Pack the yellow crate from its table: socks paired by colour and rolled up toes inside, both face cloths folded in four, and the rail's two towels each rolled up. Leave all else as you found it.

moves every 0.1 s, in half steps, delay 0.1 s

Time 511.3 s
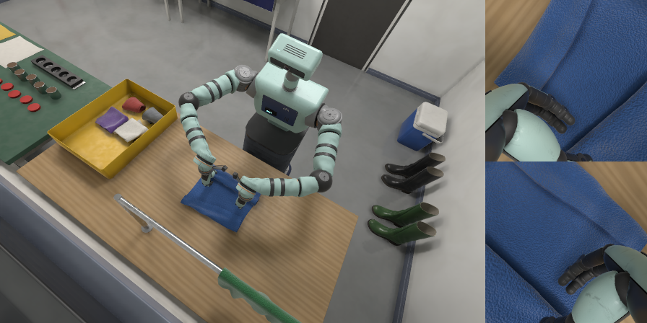C558 R487743375532581549457558431039t512513604i518565605m503565605e455683440 L525743350532581549543441568037t512485605i518436606m503436606e598689349

R507484510475500515500t501497500m500503500 L510484512477500515500t500504500i500496500m500496500
R508484512475500515500t500497500i500503500 L508484512477500515500t500502500i500498500m500498500
R508484514478502517500t500497500m500502500 L508482514476500517500t500504500i500496500m500496500
R508484514478500517500i500503500m500502500 L511482516476500517500t500502500i500498500m500498500
R511482518475500515500t500497500i500503500m500503500 L513482517477500515500t500504500i500496500m500496500
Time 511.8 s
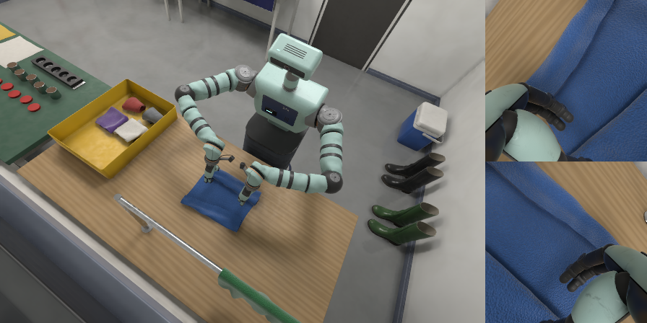C558 R488739377518594528449534421047t513509604i518569605m503569605e451680446 L526739353518594528551467580046t512490605i518431606m503431606e606686348

R514482519477500515500 L514482519477500515500i500498500m500498500
R514484519479500514500t500497500i500502500m500503500 L512484520479500514500t501504500i500497500m500497500
R514484519480500512500i500502500 L512486520480500512500i500497500m500497500
R511486518484500511500t500498500m500502500 L511488516484500509500
R508490514490500507500 L508490512490500507500t500501500
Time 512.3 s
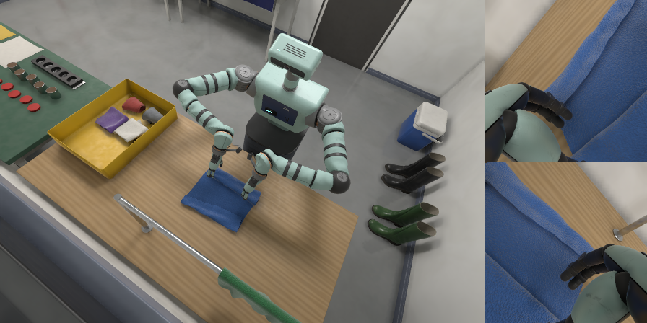C558 R491736380507599509447511416054t513506604i518572605m503573605e449678450 L529736356506599510553489584054t513494605i518428606m503427606e610685347

R506494507495500504500 L506494507495500504500
L503496503
hold
hold
R504502505498500501500t500498500i500502500m500502500 L504502505498500501500t500502500i500498500m500499500
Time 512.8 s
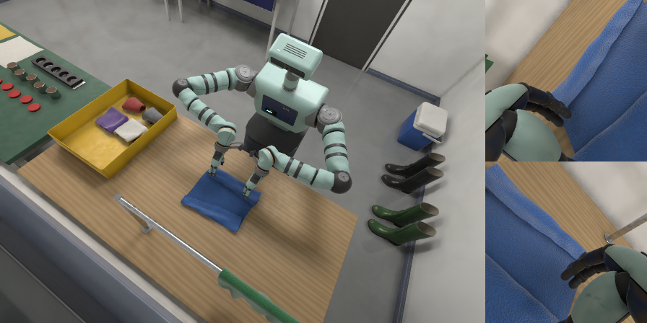C558 R492735382503600504446505416055t513505604i518573605m503573605e449677451 L530735357503600505554495584056t513495605i518426606m503426606e611684347

R504506507497500503500 L505506509497500503500t500504500i500497500m500497500
R504510507495500505500t500496500i500504500m500504500 L507510510495500504500t500504500i500496500m500496500
R507512509493500506500t500498500i500502500m500501500 L508512512493500504500t500503500
R507516509493500506500t500494500i500506500m500505500 L508516512491500505500t500505500i500496500m500495500
R505518509491500507500t500498500i500502500m500502500 L508518512491500505500t500504500
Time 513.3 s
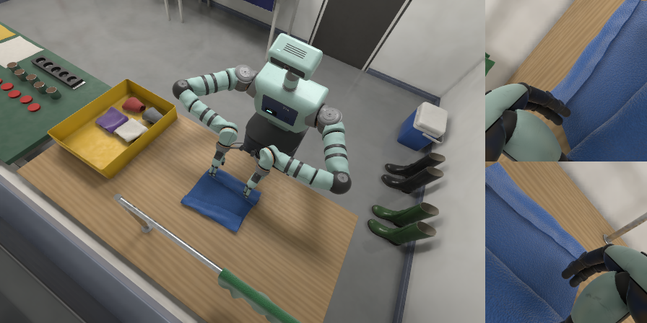C558 R492738383500600500446500416062t512502604i518577605m503576605e449680451 L531738360500600500554500584064t513499605i518422606m503422606e611687347

R505520509491500505500t500494500i500506500m500507500 L507520510491500505500t500506500i500495500m500495500
R504522507491500505500t500498500i500501500m500502500 L507520509491500507500t500503500
R503522503493500506500t500494500i500504501m500506500 L504522505493500506500t500504499i500495499m500495499
R503522503495500504500i500504500 L503524503495500504500
R503524503497500503500 L501524504t500502500i500498500
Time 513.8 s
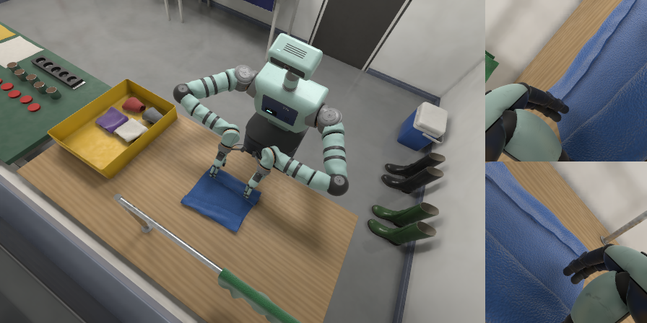C558 R493745384495600492447491416076t512495604i518584606m503583605e449686450 L532745361495600492553509584078t513505604i518416605m503415605e611693348

R503526503 L501526504498500501500
R501526502 L502526501
R501524502 L502522501
R502518501 L501518502
R502514501t500503500i500503499m500498500 L501514502t500497500i500501500m500503500
